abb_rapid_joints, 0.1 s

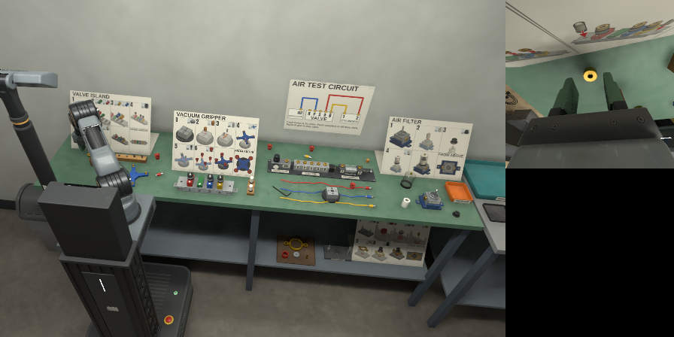R joints -38 47 84 0 49 40, 480 326 49, 0 -1 -100, -2 -100 1, 43. Torso joints 532. Base. Camera -922 -566 1323, 73 2 -68, 8 -100 5
MoveAbsJ [-38.0,47.5,83.7,-0.4,49.0,39.5], vmax, fine, tool0;
g_MoveTo 43.0;
Set_torso [531.8];
Set_base [0.0,0.0,0.0];

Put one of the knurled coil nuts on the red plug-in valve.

MoveAbsJ [-38.1,48.7,84.0,-0.4,47.6,39.7], vmax, fine, tool0;
